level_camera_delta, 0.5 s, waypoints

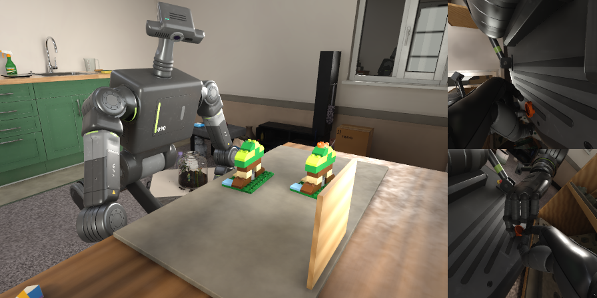R -147 855 895, 2 100 9, 64 -8 76, 0, tips 33 78 94, 29 110 121, 5 41 64, -10 37 59, -22 38 55. L -121 849 968, 21 73 -65, 95 0 31, 31, tips 15 -15 125, 15 -78 125, 6 -44 74, -10 -40 66, -22 -39 60. Base. Camera 1117, 0 31 95, 100 -1 0

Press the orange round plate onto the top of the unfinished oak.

R501500498t500500500i500501500m500500500r500500500l500500500 L500500500500500500501t500500500i500501500m499500500r500500500l500500500 B500500500
